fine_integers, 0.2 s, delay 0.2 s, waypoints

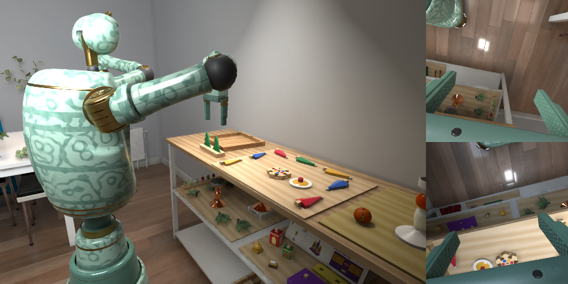R 451 -135 1172, 0 0 -100, 0 100 0, 110. L 165 580 1200, 0 0 -100, 0 100 0, 110. Base. Camera -63 -984 1372, 49 83 -28, 86 -51 0
45117,-13460,117209,4,-31402,5,11000,16492,57957,119955,-2,31412,19,11000,0,0,0

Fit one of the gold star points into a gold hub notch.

45123,-13396,117191,-2,-31399,4,11000,16551,57984,119916,1,31419,16,11000,5287,-2926,1455
